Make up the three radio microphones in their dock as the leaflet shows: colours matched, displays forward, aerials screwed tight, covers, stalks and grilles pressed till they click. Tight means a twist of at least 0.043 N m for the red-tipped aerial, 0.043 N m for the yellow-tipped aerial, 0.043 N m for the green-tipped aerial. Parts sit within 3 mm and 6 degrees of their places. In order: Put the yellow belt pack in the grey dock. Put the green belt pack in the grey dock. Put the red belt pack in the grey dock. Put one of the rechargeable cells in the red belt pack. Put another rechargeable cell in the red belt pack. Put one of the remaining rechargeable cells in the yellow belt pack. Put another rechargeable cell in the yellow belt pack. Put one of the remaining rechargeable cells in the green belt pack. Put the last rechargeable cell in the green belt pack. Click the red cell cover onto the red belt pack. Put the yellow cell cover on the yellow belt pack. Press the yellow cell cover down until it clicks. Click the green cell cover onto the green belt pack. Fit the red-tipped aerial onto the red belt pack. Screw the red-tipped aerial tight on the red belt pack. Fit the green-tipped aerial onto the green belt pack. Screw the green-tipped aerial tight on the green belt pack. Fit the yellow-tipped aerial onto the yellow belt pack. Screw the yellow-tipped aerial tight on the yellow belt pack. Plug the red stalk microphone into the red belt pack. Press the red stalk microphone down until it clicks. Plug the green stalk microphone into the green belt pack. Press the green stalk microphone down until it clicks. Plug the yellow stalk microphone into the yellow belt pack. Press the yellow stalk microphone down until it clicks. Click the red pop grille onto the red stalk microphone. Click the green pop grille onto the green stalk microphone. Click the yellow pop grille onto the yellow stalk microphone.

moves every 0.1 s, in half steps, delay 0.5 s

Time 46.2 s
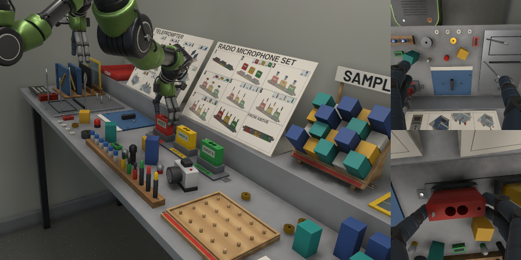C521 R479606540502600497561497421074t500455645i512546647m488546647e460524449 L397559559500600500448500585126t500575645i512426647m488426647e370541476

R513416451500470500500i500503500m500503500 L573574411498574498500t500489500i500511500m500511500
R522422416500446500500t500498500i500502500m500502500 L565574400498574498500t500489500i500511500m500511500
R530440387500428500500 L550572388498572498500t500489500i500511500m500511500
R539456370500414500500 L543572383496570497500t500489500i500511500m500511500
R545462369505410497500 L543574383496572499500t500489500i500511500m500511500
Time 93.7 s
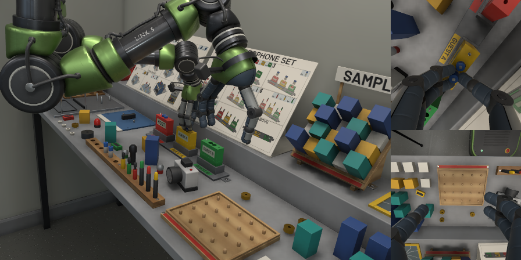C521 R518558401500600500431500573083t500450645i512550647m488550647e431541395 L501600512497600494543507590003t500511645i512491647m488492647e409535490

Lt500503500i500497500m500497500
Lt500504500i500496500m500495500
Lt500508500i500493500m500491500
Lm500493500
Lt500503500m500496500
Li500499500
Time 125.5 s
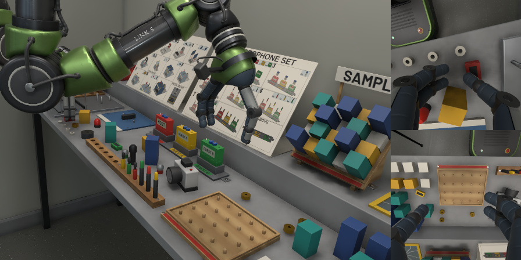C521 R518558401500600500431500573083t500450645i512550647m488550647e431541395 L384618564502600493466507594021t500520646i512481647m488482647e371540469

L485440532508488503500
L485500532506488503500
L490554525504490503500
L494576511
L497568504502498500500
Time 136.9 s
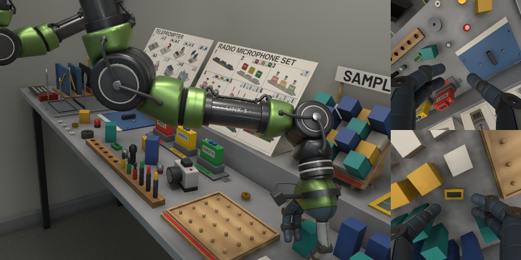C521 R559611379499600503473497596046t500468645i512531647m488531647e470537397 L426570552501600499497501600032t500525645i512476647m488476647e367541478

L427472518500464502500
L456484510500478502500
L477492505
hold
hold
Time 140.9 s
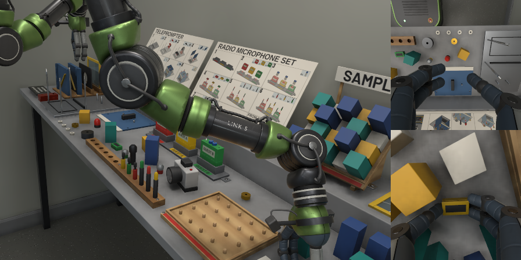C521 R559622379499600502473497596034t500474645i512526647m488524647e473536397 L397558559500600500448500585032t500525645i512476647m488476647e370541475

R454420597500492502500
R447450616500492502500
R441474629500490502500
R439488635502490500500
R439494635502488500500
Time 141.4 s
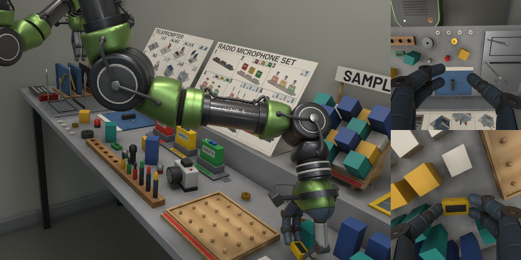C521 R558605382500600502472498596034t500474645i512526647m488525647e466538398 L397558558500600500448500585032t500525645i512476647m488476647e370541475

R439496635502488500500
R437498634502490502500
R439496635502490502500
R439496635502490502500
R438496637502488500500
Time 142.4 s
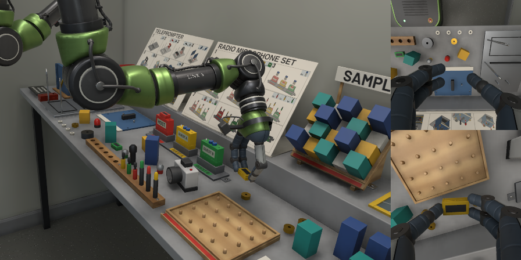C521 R534595434499600502458498591034t500474645i512526647m488525647e454540405 L397558559500600500448500585032t500525645i512476647m488476647e370541475

R441496635502488500500
R443496635502488500500
R442496637502488500500
R443496635502488500500
R441496633502488500500
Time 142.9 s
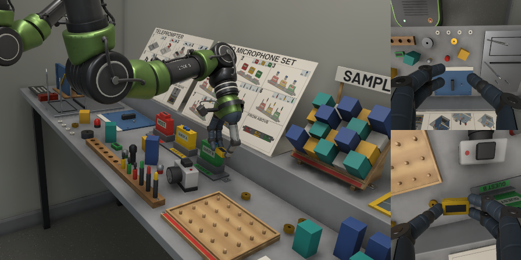C521 R522595462499600502452498587034t500474645i512526647m488525647e456539414 L397558559500600500448500585032t500525645i512476647m488476647e370541475

R439498629502490502500
R439500621500492502500
R448508598500494502500
R462514567 L498498498
R479512537
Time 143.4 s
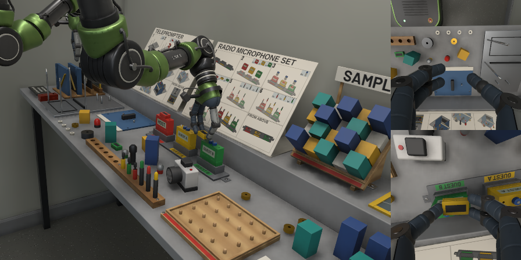C521 R510594491500600502444498583034t500474645i512526647m488525647e459534430 L397559559500600500448500585032t500525645i512476647m488476647e369541475

R492506515502498502500
hold
hold
hold
hold
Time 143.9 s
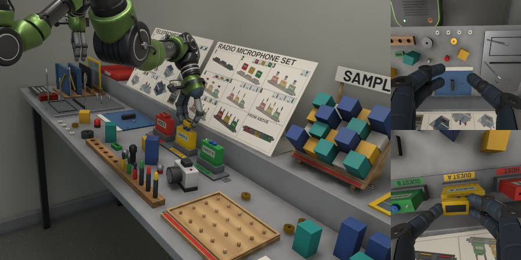C521 R500596511499600501440498580034t500474645i512526647m488525647e460528444 L396559559500600500448500585032t500525645i512476647m488476647e369541475

hold
Rt500511497i500489497m500490497
R501498496
R501498494
hold
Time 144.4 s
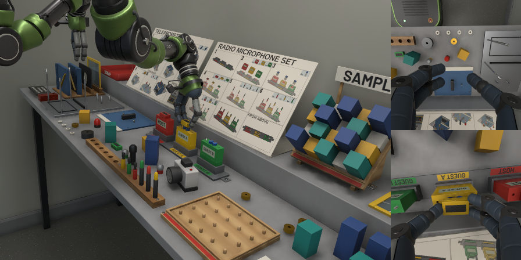C521 R499596513498600502440497580034t500474645i512526647m488525647e460526446 L396559559500600500448500585032t500525645i512476647m488476647e369541475

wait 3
R498500498500494500500
R498504498500490500500
R498504498500490500500
R498504498
hold
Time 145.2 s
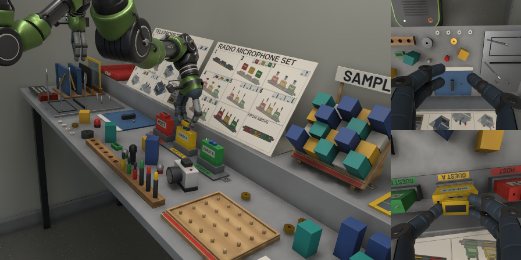C521 R499596513498600502440497580034t500474645i512526647m488524646e460526446 L396558559500600500448500585032t500525645i512476647m488476647e370541475

hold
R500500498
hold
hold
hold
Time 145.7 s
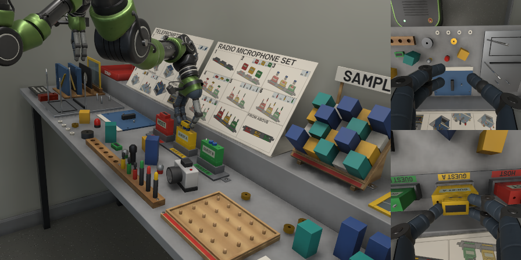C521 R499597513498600502436497577034t500474645i512526647m488524646e460527445 L396558559500600500448500585032t500525645i512476647m488476647e370541475

R499500496
R499502496
R498504498
R500504498
R500504498
R500506498
hold
R498504498
hold
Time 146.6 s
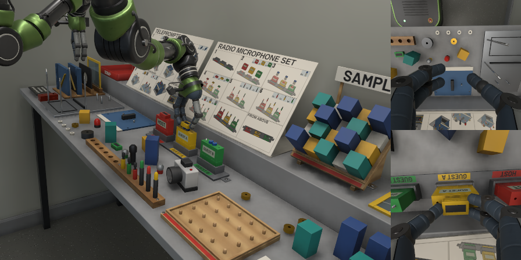C521 R499598513498600502436497577034t500474645i512526647m488524646e460527446 L396558559500600500448500585032t500525645i512476647m488476647e370541475

R499502496
hold
R501500496
hold
hold
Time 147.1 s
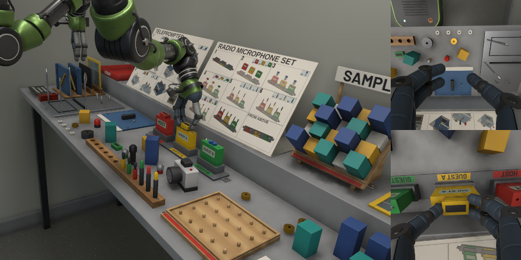C521 R499599513498600502436497577034t500474645i512526647m488524646e460526446 L396558559500600500448500585032t500525645i512476647m488476647e370541475

Rt500505499i500495499m500495499
Rt500499500i500499500m500499500
Rt500499500i500502500m500502500
Rt500498500i500503500m500503500
Rt500497500i500504500m500504500
hold
Rm500503500
hold
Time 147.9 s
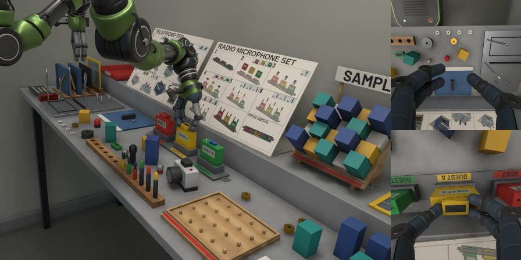C521 R499600513498600502436497577037t500472645i512526647m488525647e460526446 L396559559500600500448500585032t500525645i512476647m488476647e370541475

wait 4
R498490500t500499500
R496474501
R488466510498500498500
R476474525
R471488532497500495500
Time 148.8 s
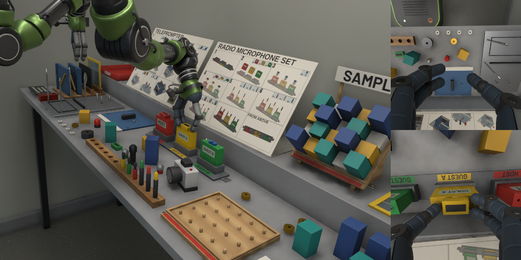C521 R499600513498600502436497577044t500469645i512530647m488530647e460526446 L396558559500600500448500585032t500525645i512476647m488476647e370541475

R474506529
R481514520
R491518509
R498516502
R498518498
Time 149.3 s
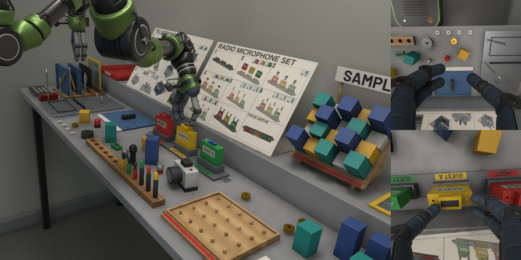C521 R496595516499600501436499577045t500468645i512530647m488530647e459525448 L396558559500600500448500585032t500525645i512476647m488476647e370541475

R499520496t500502501
hold
R498512498
R498504498
R499494496t500503501
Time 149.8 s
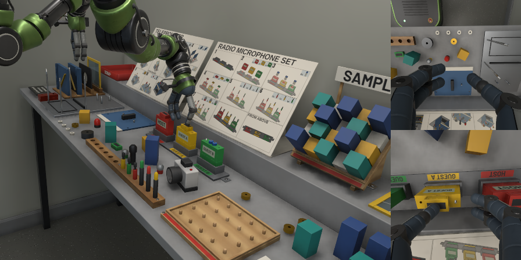C521 R494597519501600499436501577046t500467645i512530647m488530647e458522452 L396558559500600500448500585032t500525645i512476647m488476647e369541475

R499486496
R499482496
Rt500501500
R499490496t500499500
hold
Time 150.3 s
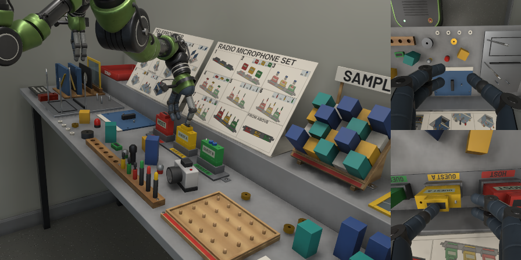C521 R494597519501600499436502577047t500467646i512530647m488530647e458522453 L396559559500600500448500585032t500525645i512476647m488476647e370541475

hold
hold
R486496502504508499500t500505500i500495500m500496500
R468494510512520498500t500506500i500494500m500495500
R442498526527534498500m500495500
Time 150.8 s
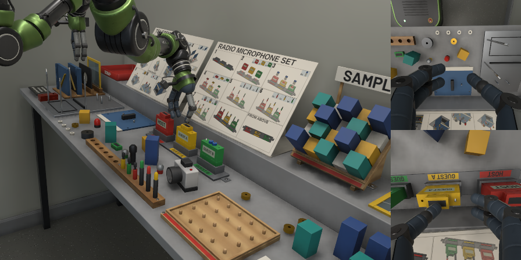C521 R494595519500600500436500577044t500469646i512530647m488530647e458523451 L396558559500600500448500585032t500525645i512476647m488476647e370541475

R424502540538548499500t500504499i500497499m500497499
R409506546544560504500t500501500i500499500m500498500
R401506543543566508500m500499500
R402504533538570514500t500499500
R404502521534570519500
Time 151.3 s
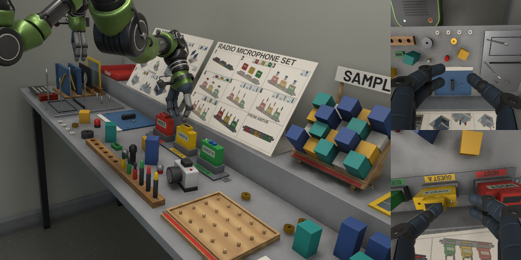C521 R490594521501600506443496582035t500474646i512525647m488526647e456525450 L396559559500600500448500585032t500525645i512476647m488476647e370541475

R408500509527570524500
R409498501521568525500
R410498491512568528500
R412498481506566529500
R411496471500568530500
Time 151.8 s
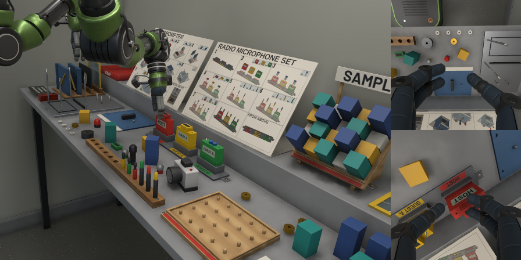C521 R471596530506594533485468594033t500475645i512524647m488524646e450529444 L396559559500600500448501585032t500525645i512476647m488476647e370541475

R413496461492568531500
R415494456484570530500
R428498451476570529500
R458512454469566522500
R488536458461558517500
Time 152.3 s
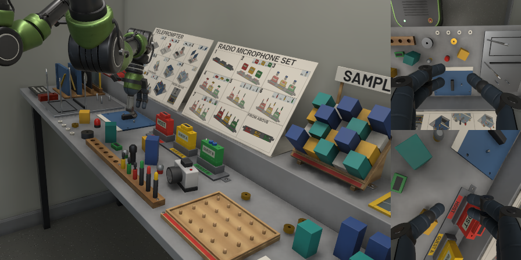C521 R452595529506592538537462585033t500474645i512524647m488524646e446533437 L396558559500600500448501585032t500525645i512476647m488476647e370541475

R506566454460536511500
R509588451465514507500
R506588458477500503500
R502574472488498502500
R500546486
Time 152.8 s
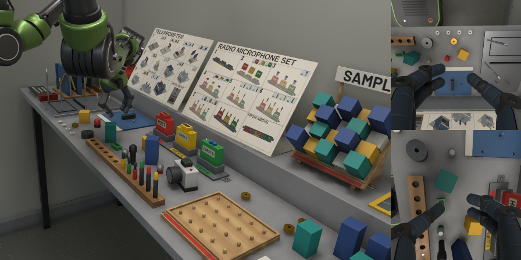C521 R440597520504598519578485561033t500474645i512524647m488524646e445534434 L396558559500600500448500585032t500525645i512476647m488476647e370541475

R499522492
hold
hold
hold
R500514498
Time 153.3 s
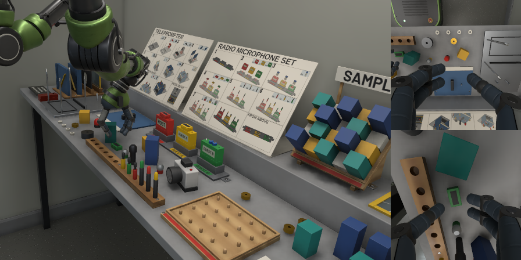C521 R441613513502600502582498558033t500474645i512524647m488524646e446532439 L396559559500600500448500585032t500525645i512476647m488476647e370541475

R502530498
R502542498
R500544498
R501532496
hold
hold
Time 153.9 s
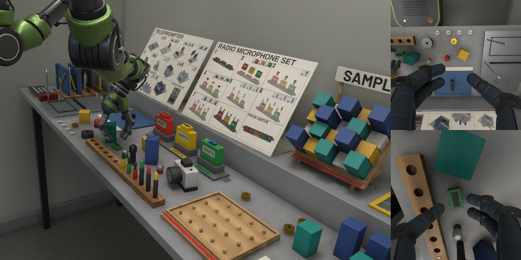C521 R441616512502600501582498558033t500474645i512524647m488524646e446531441 L396558559500600500448500585032t500525645i512476647m488476647e370541475

hold
R499500496
hold
hold
Rt500504500i500495500m500496500
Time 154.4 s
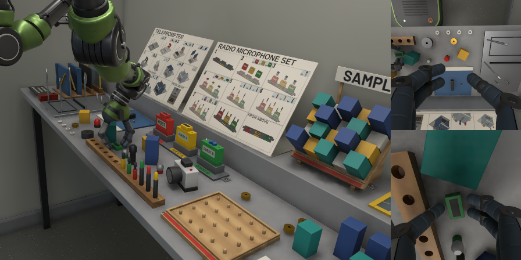C521 R441622512502600502582498558033t500474645i512524647m488524646e447530444 L396559559500600500448500585032t500525645i512476647m488476647e370541475

Rm500495500
Rt500504500i500494500
R500500498t500504500i500494500m500495500
Rt500504500i500494500m500495500
Rt500504500i500494500m500495500
Rt500502499i500498499m500499499
Rt500506498i500495498m500496499
Rt500511496i500492496m500493497
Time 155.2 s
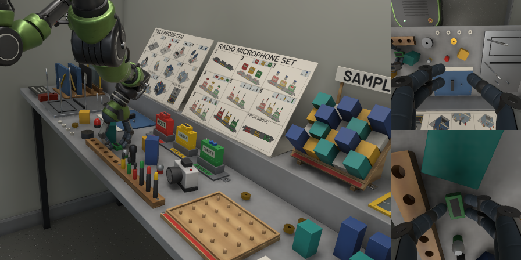C521 R441622512502600502582498558025t500478645i512520647m488520646e447530443 L396559559500600500448501585032t500525645i512476647m488476647e370541475

Rt500512496i500491497m500491497
Ri500491497
hold
hold
R500480498
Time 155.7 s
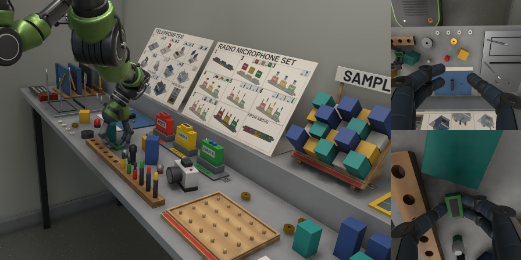C521 R441622512502600502582498558020t500480645i512516647m488517647e447529444 L396559559500600500448500585032t500525645i512476647m488476647e370541475

R500458500
R505426509506498499500
R511402522513494496500
R533398541525478491500
R552408558536462487500
R570432560539444483500
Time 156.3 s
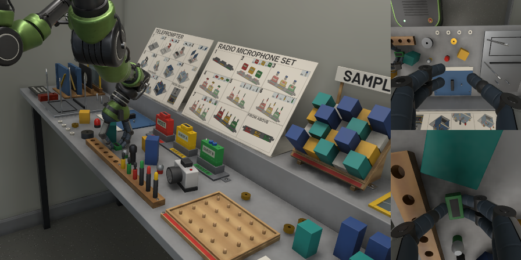C521 R441622512502600502582498558018t500481645i512516647m488517646e447530443 L396559559500600500448500585032t500525645i512476647m488476647e370541475

R577454553535432479500
R576474537528424474500
R572486520518422472500
R566492503510424471500
R562494491502424472500
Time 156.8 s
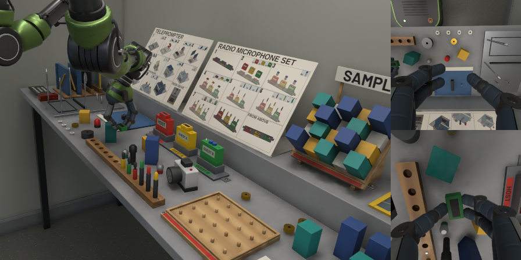C521 R447603520505598517572484567018t500481645i512516647m488517646e447533438 L396558559500600500448501585032t500525645i512476647m488476647e370541475

R560494478496424473500
R559494470489424474500
R558494458483424475500
R560492446479424477500
R560490430471422480500
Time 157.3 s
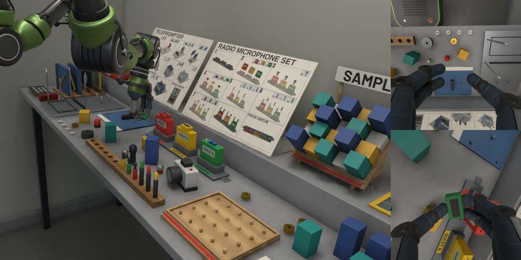C521 R462598527506593537525463590018t500481645i512516647m488517646e449532437 L396559559500600500448501585032t500525645i512476647m488476647e370541475

R561490414464420483500
R559486399459420488500
R560486389458420494500
R562488402466418497500
R568492419474416498500
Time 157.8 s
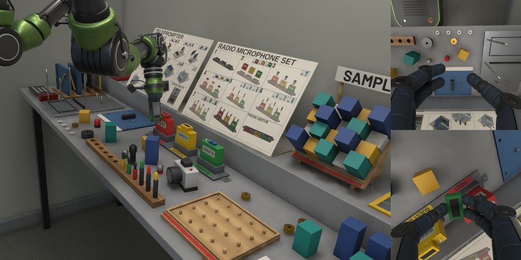C521 R475597520503595531468472590018t500481645i512516647m488517646e450534434 L396559559500600500448501585032t500525645i512476647m488476647e370541475

R571494441484412498500
R575494456492410499500
R575494466498410500500
R577496468500410498500
R575496470500410498500
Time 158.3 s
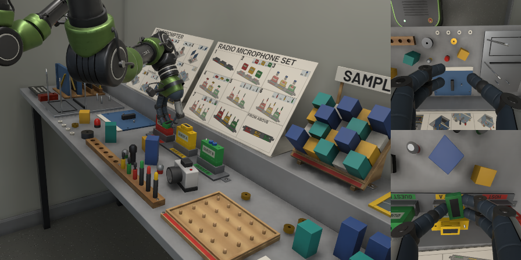C521 R488595500498600506421495561018t500481645i512516647m488517646e450538424 L396558559500600500448501585032t500525645i512476647m488476647e370541475

R575498472500410498500
R575500472502412498500
R572504474502416498500
R560508478503430496500
R545512484503448496500
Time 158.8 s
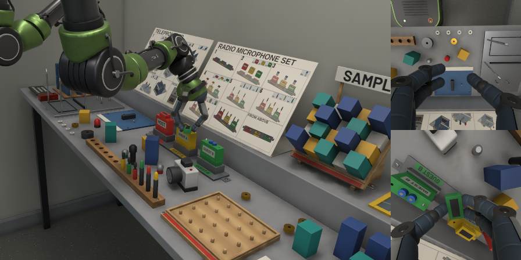C521 R503594492496600500400496502018t500481645i512516647m488517646e450540414 L396558559500600500448501585032t500525645i512476647m488476647e370541475

R526510489
R511506493500486498500
hold
hold
hold
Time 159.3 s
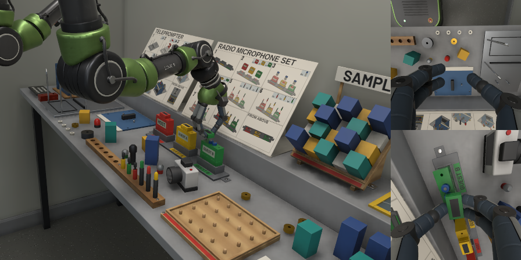C521 R517595488497600498413497450018t500481645i512516647m488517646e451540411 L396558559500600500448500585032t500525645i512476647m488476647e370541475

hold
hold
R497502495500506500500
R497504495500512500500
R497506495500512500500
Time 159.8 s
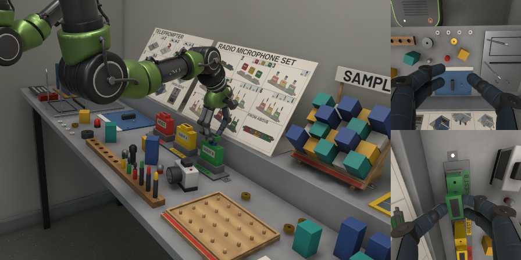C521 R520596487499600498421498439018t500481645i512516647m488517646e452540410 L396558559500600500448500585032t500525645i512476647m488476647e370541475

R496504497
hold
hold
R498500498
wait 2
R498500498
